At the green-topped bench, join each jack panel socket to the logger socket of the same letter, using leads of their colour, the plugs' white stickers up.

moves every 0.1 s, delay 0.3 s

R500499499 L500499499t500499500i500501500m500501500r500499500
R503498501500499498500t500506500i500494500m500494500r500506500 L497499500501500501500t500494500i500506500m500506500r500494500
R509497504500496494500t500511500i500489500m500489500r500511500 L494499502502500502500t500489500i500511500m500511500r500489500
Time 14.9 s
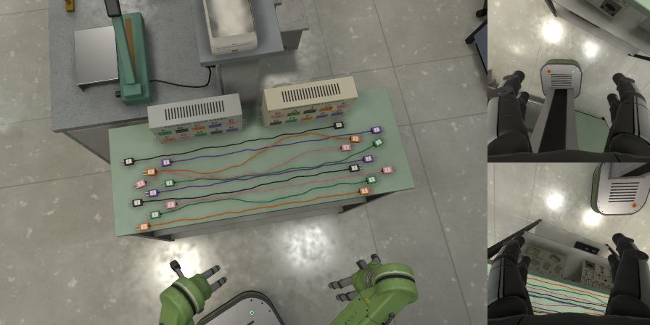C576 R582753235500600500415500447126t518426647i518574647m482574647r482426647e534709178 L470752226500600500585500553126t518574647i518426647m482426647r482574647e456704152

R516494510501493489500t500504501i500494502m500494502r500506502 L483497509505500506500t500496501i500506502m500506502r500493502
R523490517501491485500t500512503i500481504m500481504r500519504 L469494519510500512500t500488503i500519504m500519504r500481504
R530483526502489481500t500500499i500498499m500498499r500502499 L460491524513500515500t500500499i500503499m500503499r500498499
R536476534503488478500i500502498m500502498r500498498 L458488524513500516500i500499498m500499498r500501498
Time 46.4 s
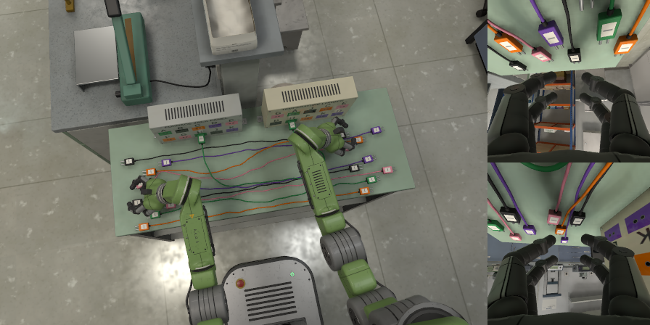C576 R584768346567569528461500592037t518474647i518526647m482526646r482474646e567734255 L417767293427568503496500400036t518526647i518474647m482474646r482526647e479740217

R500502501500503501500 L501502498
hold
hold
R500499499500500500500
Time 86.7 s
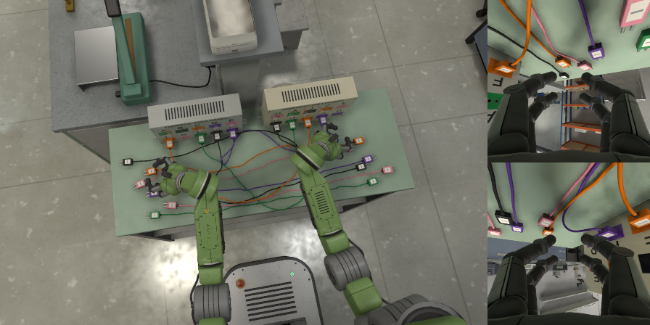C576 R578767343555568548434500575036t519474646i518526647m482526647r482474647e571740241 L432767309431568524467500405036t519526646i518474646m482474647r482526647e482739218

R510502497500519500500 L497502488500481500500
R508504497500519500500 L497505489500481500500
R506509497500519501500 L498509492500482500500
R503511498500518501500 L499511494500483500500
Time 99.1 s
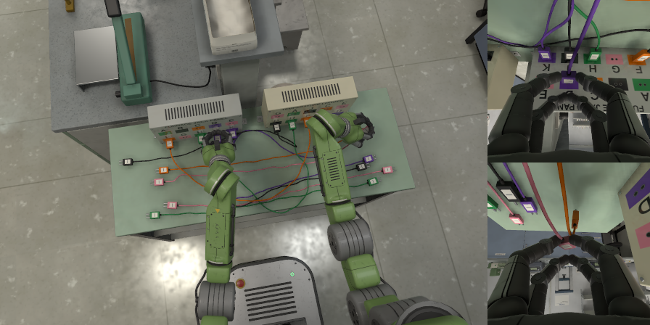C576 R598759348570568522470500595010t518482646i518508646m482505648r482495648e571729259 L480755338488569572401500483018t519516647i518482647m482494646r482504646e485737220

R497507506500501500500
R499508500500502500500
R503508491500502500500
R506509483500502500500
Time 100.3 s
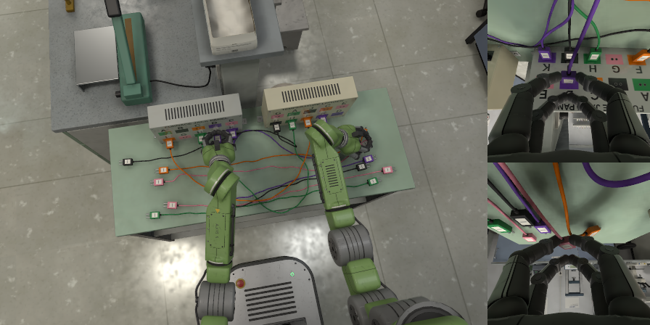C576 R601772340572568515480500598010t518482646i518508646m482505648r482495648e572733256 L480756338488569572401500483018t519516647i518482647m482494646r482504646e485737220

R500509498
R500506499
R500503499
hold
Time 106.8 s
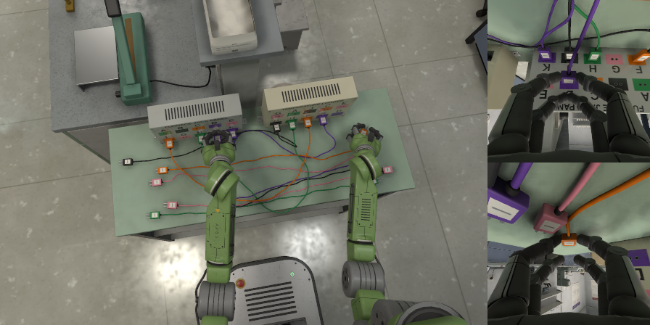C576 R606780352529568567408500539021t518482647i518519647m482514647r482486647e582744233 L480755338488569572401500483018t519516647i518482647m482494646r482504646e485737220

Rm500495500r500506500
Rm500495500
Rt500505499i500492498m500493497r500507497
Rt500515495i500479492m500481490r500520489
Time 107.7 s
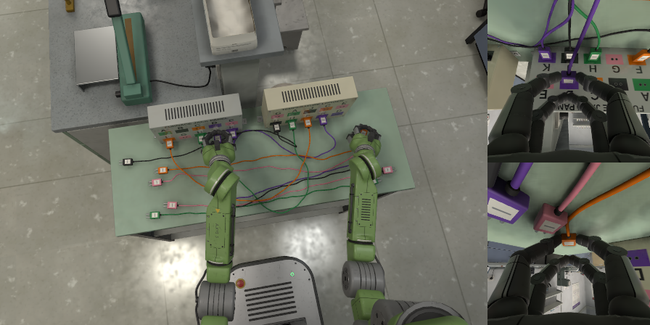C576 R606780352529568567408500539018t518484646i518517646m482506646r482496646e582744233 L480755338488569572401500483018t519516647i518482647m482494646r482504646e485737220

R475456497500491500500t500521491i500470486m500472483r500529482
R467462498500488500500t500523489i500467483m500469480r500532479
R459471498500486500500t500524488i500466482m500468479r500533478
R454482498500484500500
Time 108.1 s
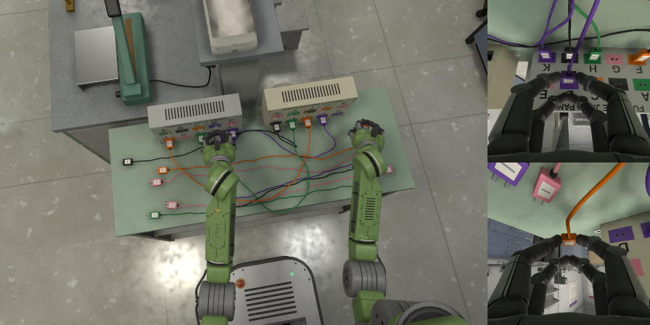C576 R603766352526568568406500535017t518484646i518517646m482506646r482496646e582740234 L480755338488569572401500483018t519516647i518482647m482494646r482504646e485737220

R455492500500483500500
R460499502500482501500
R471503503500483501500
R483506503500484500500
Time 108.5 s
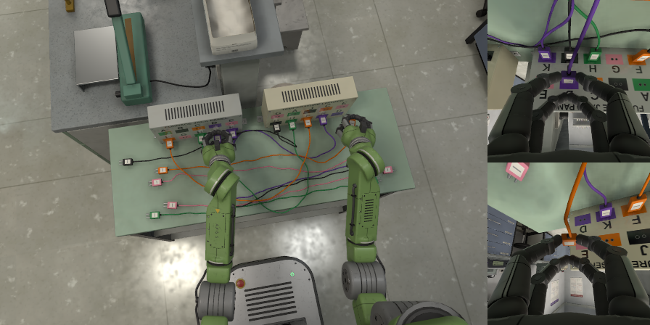C576 R585753351512568572401501516017t518484646i518517646m482506646r482496646e580737234 L480755338488569572401500483018t519516647i518482647m482494646r482504646e485737220

R492505503500488500500
R498504502500492501500
hold
hold
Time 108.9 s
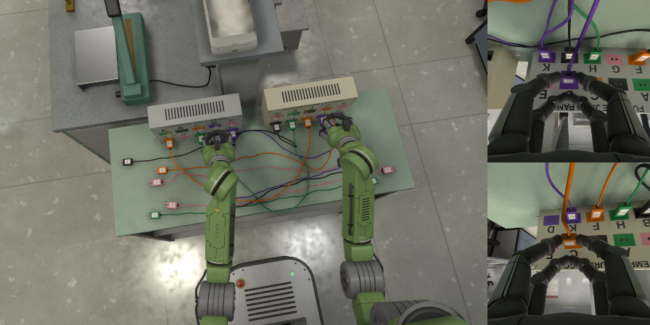C576 R572754352496568573400500494017t518484646i518517646m482506646r482496646e580737234 L480756338488569572401500483018t519516647i518482647m482494646r482504646e485737220

R500499499501500500500
R500499499
hold
R500499500
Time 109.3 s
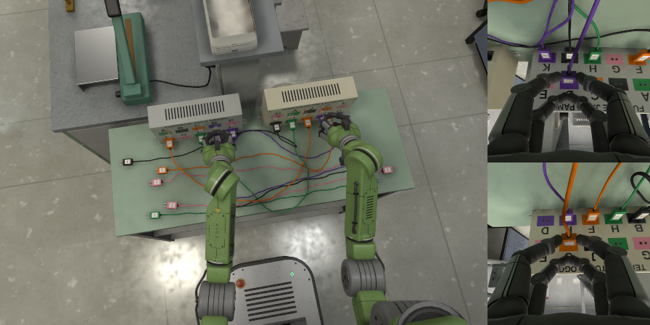C576 R571756353488568572401500483017t518484646i518517646m482506646r482496646e580738235 L480755338488569572401500483018t519516647i518482647m482494646r482504646e485737220

R501502503500501500500 L499501503500499500500
R501504506499502500500 L498503506
R500502507499502500500 L498503507499499500500
R499500506 L498502506
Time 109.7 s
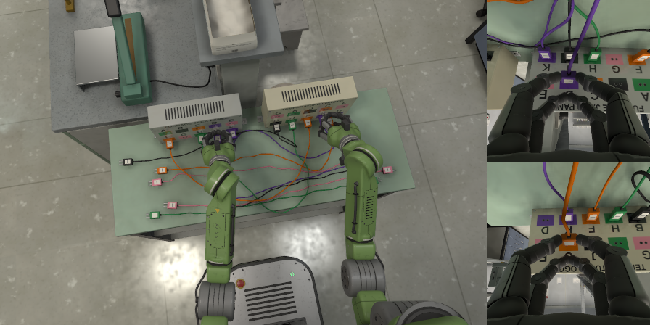C576 R571756354488568572401500483017t518484646i518517646m482506646r482496646e580738235 L480756338488569572401500483018t519516647i518482647m482494646r482504646e485737220

R498499505 L498499505
R498500504502500500500 L499499504502500501500
R499499502509500501500 L499499502508500502500
R500499500515500502500 L500499500515500502500
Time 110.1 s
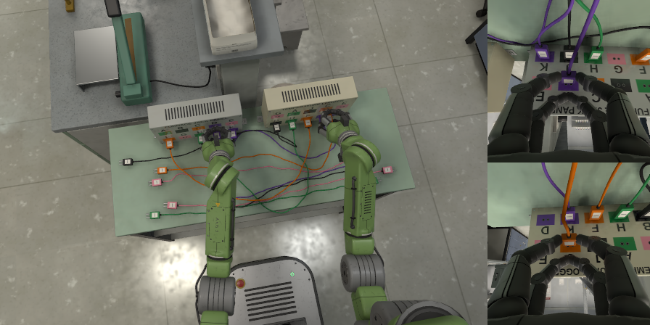C576 R571757357489569572401500486017t518484646i518517646m482506646r482496646e580737238 L479757342487569571402500482018t519516647i518482647m482494646r482504646e485737223

R500499497518500502500 L500500497519500503500t500486494i500518493m500517491r500482490
R500499497520500502500 L500500496520500503500
R501500497520500503500 L500500497519500504500t500484493i500522491m500520489r500479488
R501500497519500503500 L500500497518500503500t500486493i500520492m500518490r500481489
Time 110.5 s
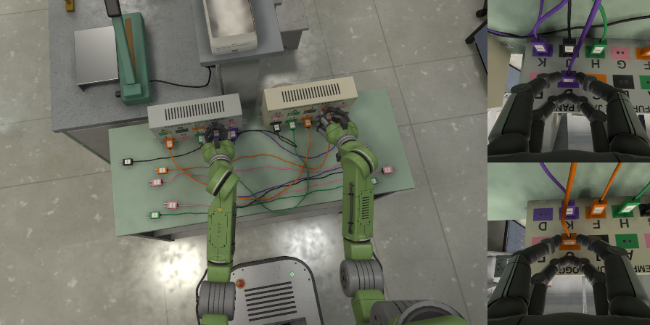C576 R571757359488557581401500485017t518485646i518517646m482506646r482496646e580740234 L479756343485558580402500482018t519516647i518482647m482494646r482504646e485740220

R500499499512501502500 L501500499512500502500t500488495i500517494m500515492r500484491
R500498501 L500499501
R499498505502500500500 L499498505i500519493m500517491r500482490
R499498507 L499499507t499485493i500523491m500520489r500479488
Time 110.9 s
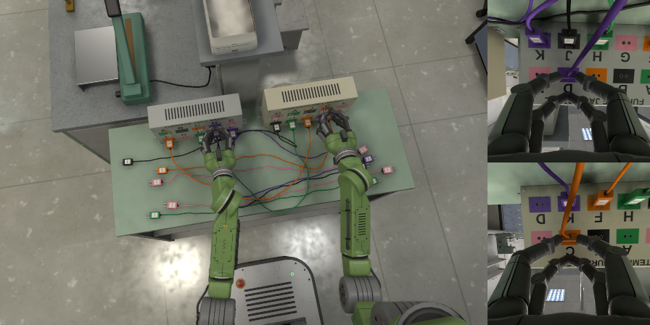C576 R571757358486536592401500485017t519485646i518518646m482506646r482496646e581747224 L479756342483537591402500482018t519516646i518482647m482494646r482504646e485747209

R499499508 L499499508t499482492i500526489m500524487r500476486
R498499508 L498499509t499480490i500529486m500527484r500473483
R498499509 L498500510t500478489i500532484m500529481r500470480
R498499511 L498499511t500476488i500535482m500532479r500467477
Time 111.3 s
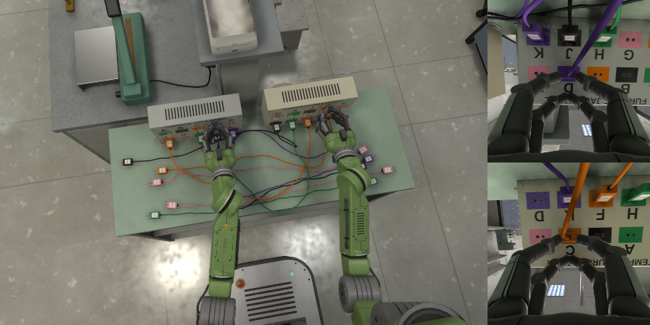C576 R570756360487532594401500486017t519485646i518518646m482506646r482496646e581748224 L479756344483533593402500482018t519516646i518482647m482494646r482504646e485747210

R498499511 L498499511i500534483
R498499510 L499500510
R499499507 L499500506i500535481
R499499504 L499499503
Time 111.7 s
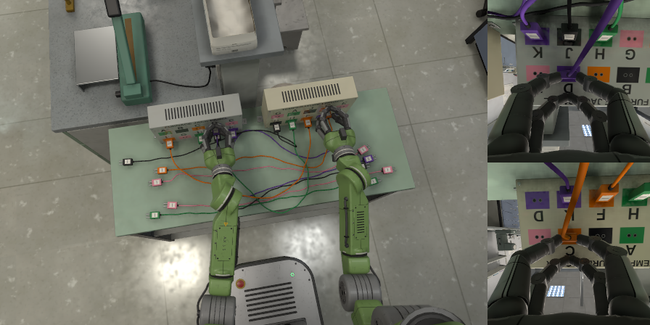C576 R570756360487532594401501486016t519485646i518518646m482506646r482496646e581748226 L478756345483534593402499482017t519516646i518483646m482494645r482504646e485747212

R499499503 L500499503
hold
hold
R499499503t500518492i500473488m500475485r500526484 L499499503t500482492i500527487m500525485r500474484
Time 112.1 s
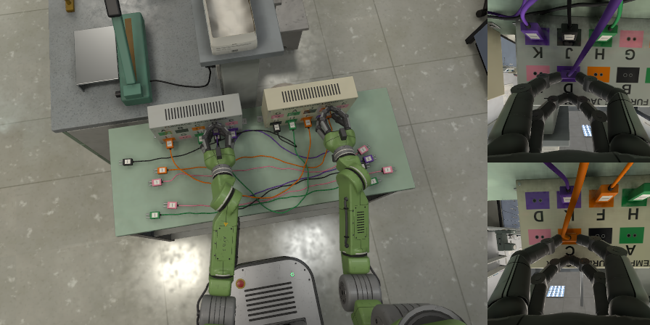C576 R570757360487532594401501486017t519485646i518517646m482506646r482496646e581748226 L479756344483534593402500482017t519516646i518483646m482494645r482504646e485747211

R500499502t500506498i500490497m500491496r500509496 L500499502t500494498i500510497m500509496r500491496
R500498501t500499500i500500501m500501500r500499500 L500499501t500501500i500500501m500499500r500501500
R500497499500500501500t500499500i500501500m500501500r500499500 L500498499t500501500i500499500m500499500r500501500
R500495496497500500500t500498500i500501500m500501500r500499500 L500495496498500499500t500501500i500498500m500499500r500501500
R501493492494500499500i500501499m500502499r500499499 L500493493495500499500t500502499i500498499m500498499r500501499
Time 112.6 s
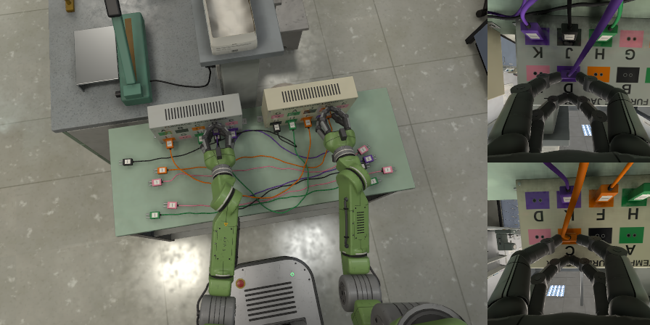C576 R570756360487532594401501486018t519484646i518518646m482506646r482496646e581748225 L479756344483533593402500482018t519517646i518483646m482494646r482504646e485747211

R504491486490500499500t500496500i500504500m500506500r500495500 L499491487490500498500t500503499i500497499m500497499r500503499
R507491482486500498500t499496500m500511500r500489500 L496492481486500498500t500503500i500497500m500495500r500505500
R512494481483500497500t499497500i500502500r500488500 L488494480484500497500t500501501i500499501m500490501r500510501
R517498483481500497500t499501500i500499500r500491500 L478498481482501497500t499499501i500501501r500511501
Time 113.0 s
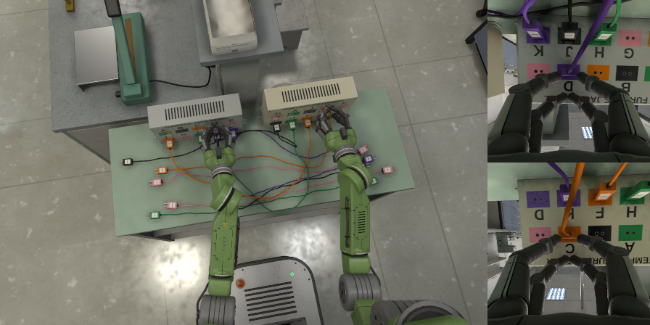C576 R571755359487536592401500486022t519482646i518520646m482508646r482493647e581747225 L479755344483537592402500482023t519519646i518480646m482491646r482507647e485746210

R523500486480500497500t500502500i500497500r500495500 L468500483481502497500i500502500
R528500487480500497500m500502500 L461500485482502497500m500497500r500505500
R533502487480500498500 L455501485482501497500i500501500
R537504486480500498500 L452503486483501498500
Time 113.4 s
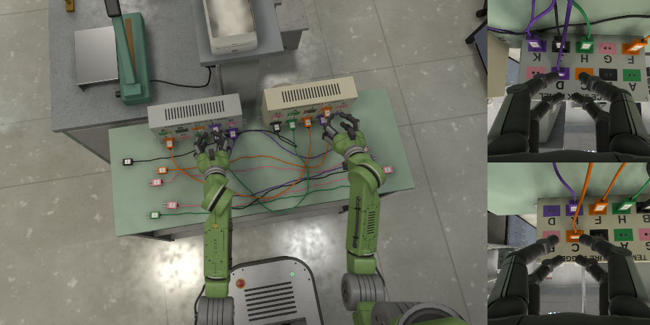C576 R576753351488557581401500486028t518478646i518523646m482518646r482482646e581742227 L474753335486557581402500483027t519521646i518478647m482483646r482515647e484741211

R539509483480500497500 L451506487483501498500
R539514481481500497500 L451511489482501498500
R536520480484500497500 L455518490482502498500
R531524480487500498500 L460523490484502498500
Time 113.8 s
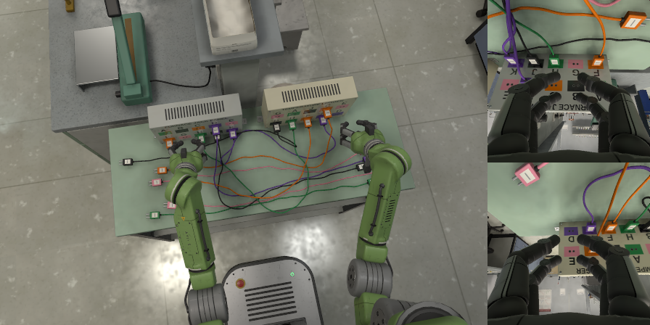C576 R590755345491578562401500485024t518480646i518520646m482520646r482480646e584734235 L455755328490576564401500485024t518520646i518480647m482480646r482520647e478735218

R522525482491500498500 L471526491488502499500
R513523486495500499500 L481525493493501500500
R506517491 L491519495
R502510495499500499500 L498511497500501501500
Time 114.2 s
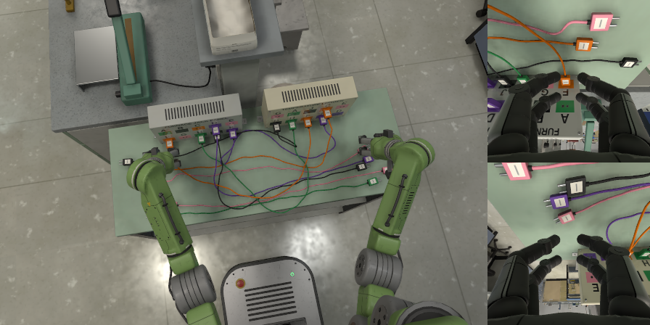C576 R605764337493591542401500485024t518480646i518520646m482520646r482480646e589731240 L436763324495590543401500488024t518520646i518480647m482480646r482520647e469728229

R501504498 L501505499
R500501499500500500500
hold
L500500499
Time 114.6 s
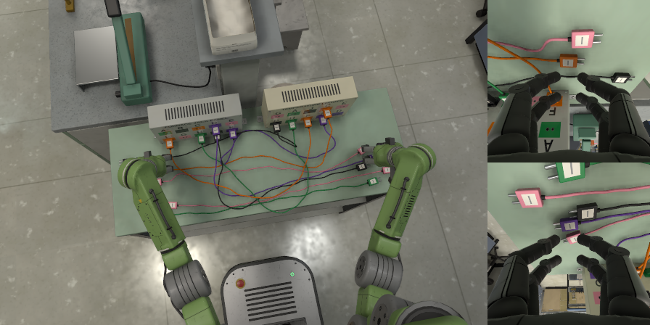C576 R609771332494593537401500485024t518480646i518520646m482520646r482480646e589733238 L431771322496593537400500490024t518520646i518480647m482480646r482520647e467729231

L500501499
R499501500500497500500 L501508499
R498504500500494500500 L502515500
R498509501500492500500 L502517501500501499500
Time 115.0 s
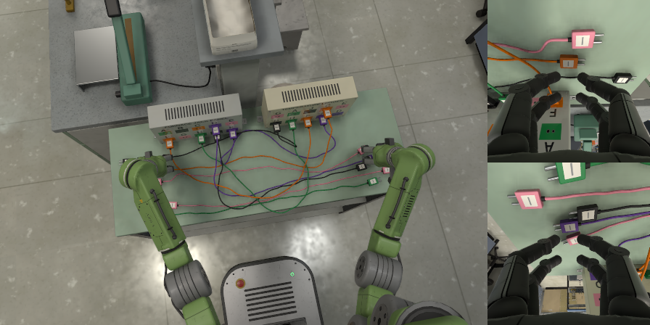C576 R609772333494593537401500485024t518480646i518520646m482520646r482480646e589733238 L431772322496593537400500491024t518520646i518480647m482480646r482520647e467729231

R497514501500490500500 L500514501
R498514501501493500500 L496509499500500500500
R499513500501497500500 L493502498
R502507499 L488500497500499500500
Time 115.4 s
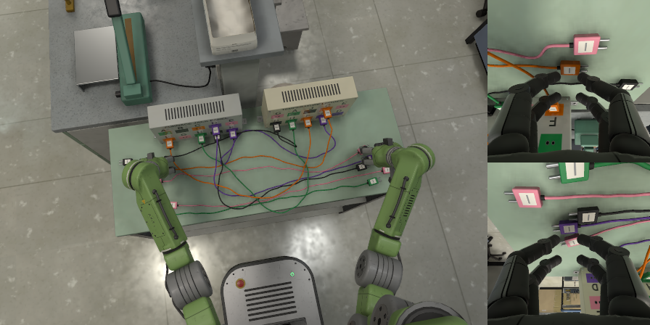C576 R608774333492593536403500477024t518480646i518520646m482520646r482480646e589733239 L432777322497593537400500491024t518520646i518480647m482480646r482520647e467731230

R505502500 L484501497
R509500502500501500500 L482501497500499500500t501501501
R513500503 L483500498
R514500504500502500500 L483500498500499500500
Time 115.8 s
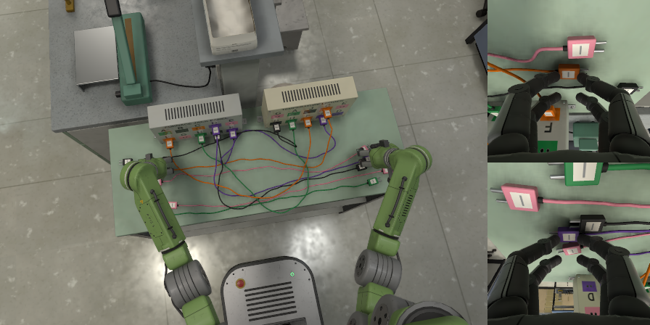C576 R608779333489593536404500471024t518480646i518521646m482520646r482480646e590735239 L429779322497593537400500491024t518519646i518479647m482480646r482520647e466732231

R514500504i500498500 L483500498i500502500
R514500503 L486500498500499501500i500503499
R513500503500501500500 L490500498
R510500502500502500500 L495500498
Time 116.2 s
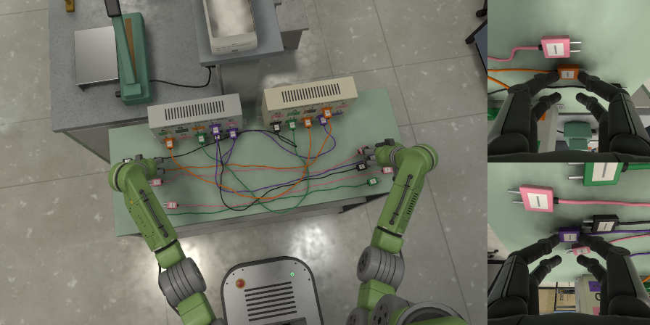C576 R612779335489593536404500472025t518480646i518521646m482520646r482480646e592735241 L422779321497593537401501490026t519520647i518478647m482480646r482520647e462731232

R508500501i500497500 Li500503499
R505500500 Lt499500500
Li500503500
Ri500497500
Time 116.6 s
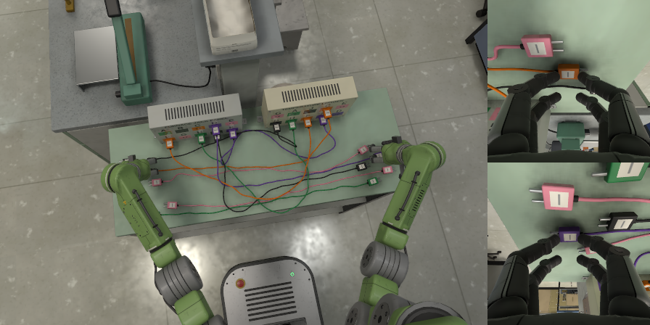C576 R618779336490593536403499474025t518480646i518521647m482520646r482480646e594734244 L417779321496593537401500488026t519521647i518479647m482480646r482520647e461730233

Li500504500
R500499500t500496500i500500499m500503500r500496500 L500499500501500500500t500502500i500501500m500497501r500503500
R500495500t500494500i500504499m500506500r500494500 L500495499504500500500t500506499i500496499m500494500r500506499
R500489500i500505499 L500489498508499501500t500507499i500495499m500494500r500506500
R499481499501501499500i500505500 L501481496512498502500t500504500i500495500r500504500
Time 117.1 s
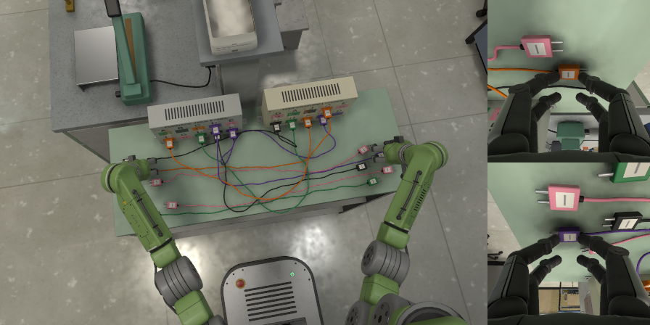C576 R619779337490593536403499475025t518480646i518521647m482520646r482480646e595734244 L417779321496593537401500488026t518521647i518479647m482480646r482520647e461730233

R499477499500502499500 L502476494515497502500t501500500
R498478500500506500500 L503478493514493502500t500499500
R496482500500509501500 L503482494512488502500t500499500i500499500
R494489501500512500500 L505489494509484502500
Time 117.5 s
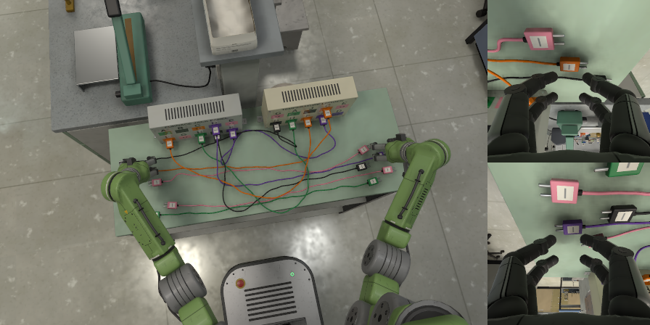C576 R619774337491593537403501476035t518474646i518525646m482526646r482475647e594732244 L417774320493587549401500486036t518527646i518475646m482474646r482526646e463733228

R492496502500513500500 L507494494506482502500
R492499501500514500500 L507498494505481502500
R491499501500514500500 L508499494505482502500
R491499500500514500500 L509500493505482503500
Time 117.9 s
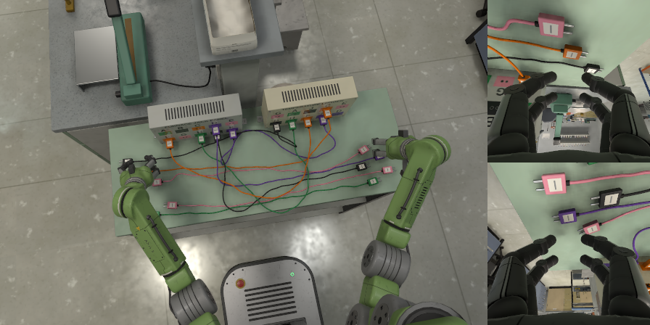C576 R617768337497593537400500490036t518474646i518526646m482526646r482474647e593730245 L418767318480578559405500467036t518526646i518474647m482474646r482526647e470737218

R491499500500513500500 L509500493505481503500
R490499500500513500500 L509500494504481503500
R490500501501514500500 L509500494503481503500
R490499501502514499500 L509500494502481502500
